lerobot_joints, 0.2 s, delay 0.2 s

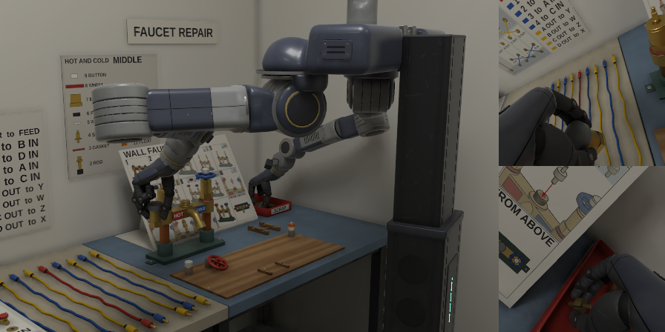R joints 68 69 -104 51 94 -30 -19, 558 -514 844, 1 0 -100, 100 -5 1, 12, tips 14 33 124, 24 59 125, 6 60 126, -10 43 56, -22 42 51. L joints 49 89 -104 122 44 -75 90, 443 161 1006, 0 0 -100, -99 -13 0, 22, tips 15 -28 125, 24 -65 126, 6 -65 125, -10 -43 56, -22 -42 51. Torso joints 650. Base. Camera -394 1158 1380, 50 -84 -20, -86 -51 0
{"right_j1.pos": 68.2, "right_j2.pos": 69.2, "right_j3.pos": -103.8, "right_j4.pos": 50.9, "right_j5.pos": 93.6, "right_j6.pos": -30.1, "right_j7.pos": -18.7, "right_grip.pos": 12, "right_thumb_x.pos": 13.5, "right_thumb_y.pos": 32.7, "right_thumb_z.pos": 124.2, "right_index_x.pos": 23.6, "right_index_y.pos": 59.0, "right_index_z.pos": 125.2, "right_middle_x.pos": 6.1, "right_middle_y.pos": 59.6, "right_middle_z.pos": 125.5, "right_ring_x.pos": -10.3, "right_ring_y.pos": 42.9, "right_ring_z.pos": 55.7, "right_little_x.pos": -21.9, "right_little_y.pos": 41.7, "right_little_z.pos": 51.0, "left_j1.pos": 49.3, "left_j2.pos": 89.1, "left_j3.pos": -104.1, "left_j4.pos": 121.8, "left_j5.pos": 43.7, "left_j6.pos": -75.3, "left_j7.pos": 89.9, "left_grip.pos": 23, "left_thumb_x.pos": 14.8, "left_thumb_y.pos": -27.8, "left_thumb_z.pos": 124.8, "left_index_x.pos": 23.8, "left_index_y.pos": -65.0, "left_index_z.pos": 125.5, "left_middle_x.pos": 5.9, "left_middle_y.pos": -65.1, "left_middle_z.pos": 125.5, "left_ring_x.pos": -9.9, "left_ring_y.pos": -43.0, "left_ring_z.pos": 55.9, "left_little_x.pos": -21.8, "left_little_y.pos": -41.6, "left_little_z.pos": 50.7, "t1.pos": 650.0, "forward.pos": 0.0, "left.pos": 0.0, "turn_left.pos": 0.0}

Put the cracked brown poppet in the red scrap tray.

{"right_j1.pos": 68.2, "right_j2.pos": 68.9, "right_j3.pos": -103.5, "right_j4.pos": 50.6, "right_j5.pos": 94.1, "right_j6.pos": -30.3, "right_j7.pos": -19.8, "right_grip.pos": 14, "right_thumb_x.pos": 13.5, "right_thumb_y.pos": 30.6, "right_thumb_z.pos": 124.2, "right_index_x.pos": 23.6, "right_index_y.pos": 61.0, "right_index_z.pos": 125.2, "right_middle_x.pos": 6.1, "right_middle_y.pos": 60.7, "right_middle_z.pos": 125.6, "right_ring_x.pos": -10.4, "right_ring_y.pos": 43.2, "right_ring_z.pos": 55.3, "right_little_x.pos": -21.5, "right_little_y.pos": 41.7, "right_little_z.pos": 51.0, "left_j1.pos": 49.3, "left_j2.pos": 89.2, "left_j3.pos": -104.0, "left_j4.pos": 121.8, "left_j5.pos": 43.7, "left_j6.pos": -75.3, "left_j7.pos": 89.9, "left_grip.pos": 8, "left_thumb_x.pos": 14.8, "left_thumb_y.pos": -40.8, "left_thumb_z.pos": 120.8, "left_index_x.pos": 22.3, "left_index_y.pos": -57.3, "left_index_z.pos": 123.5, "left_middle_x.pos": 6.7, "left_middle_y.pos": -58.7, "left_middle_z.pos": 123.0, "left_ring_x.pos": -10.0, "left_ring_y.pos": -43.3, "left_ring_z.pos": 55.9, "left_little_x.pos": -21.1, "left_little_y.pos": -40.8, "left_little_z.pos": 51.4, "t1.pos": 650.0, "forward.pos": 0.1, "left.pos": 0.0, "turn_left.pos": 0.0}
